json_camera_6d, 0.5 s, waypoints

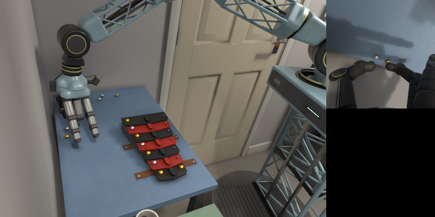R -325 41 806, -22 87 44, 67 46 -58, 24, tips 0 -25 158, 30 125 157, 0 22 160, -30 125 157. Camera 555, 11 -83 -54
{"arm": {"position": [-0.325, 0.041, 0.806], "rotation": [0.707, -0.166, 0.688, 0.672, 0.461, -0.579], "gripper": 0.024, "thumb": [0.000, -0.025, 0.158], "index": [0.030, 0.125, 0.157], "middle": [0.000, 0.022, 0.160], "ring": [-0.030, 0.125, 0.157]}}

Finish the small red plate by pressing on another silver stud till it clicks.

{"arm": {"position": [-0.336, 0.049, 0.815], "rotation": [0.687, -0.175, 0.706, 0.692, 0.456, -0.560], "gripper": 0.024, "thumb": [0.000, -0.025, 0.158], "index": [0.030, 0.124, 0.157], "middle": [0.000, 0.023, 0.161], "ring": [-0.030, 0.123, 0.158]}}
